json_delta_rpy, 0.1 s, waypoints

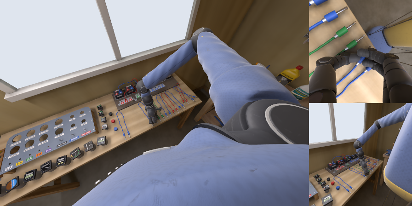R 465 -189 7, -29 -12 -95, -81 56 18, 0, tips 0 -12 157, 15 0 158, -15 14 160. Base. Head -24 57. Camera 121 -34 859, 50 -22 -84, -40 -92 0

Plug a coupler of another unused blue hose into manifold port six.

{"arm": {"position": {"x": 0.3, "y": -0.5, "z": -2.1}, "rotation": {"roll": -0.1, "pitch": -0.1, "yaw": -0.2}, "thumb": {"thumb_x": 0.0, "thumb_y": 7.0, "thumb_z": -4.2}, "index": {"index_x": 0.0, "index_y": -2.0, "index_z": -0.8}, "middle": {"middle_x": 0.0, "middle_y": -8.7, "middle_z": -3.6}}, "base": {"forward": 0.0, "left": 0.1, "turn_left": 0.0}, "head": {"pan": 0.1, "tilt": 0.0}}
